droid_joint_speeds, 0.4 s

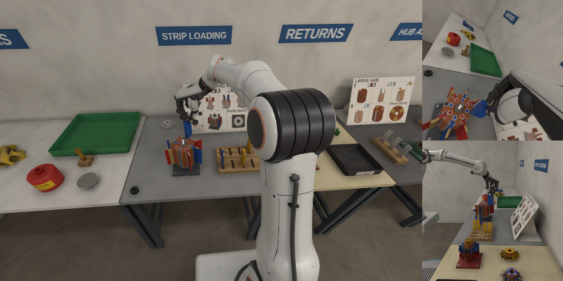R joints -6 21 86 22 60 -84, 691 197 262, 4 4 -100, 56 83 6, 0, tips 21 56 176, 33 79 178, 8 76 177, -14 60 79, -31 59 72. Torso joints 505. Base. Camera 24 150 756, 72 -6 -69, -9 -100 0

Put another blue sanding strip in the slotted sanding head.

[0.01, 0.10, 0.13, 0.20, -0.15, -0.23, 1.00, 0.000, 0.000, 0.000, 0.000, 0.000, 0.000, 0.000, 0.000, 0.000, 0.000, 0.000, 0.000, 0.000, 0.000, 0.000, 0.000, 0.000, 0.000, 0.000]
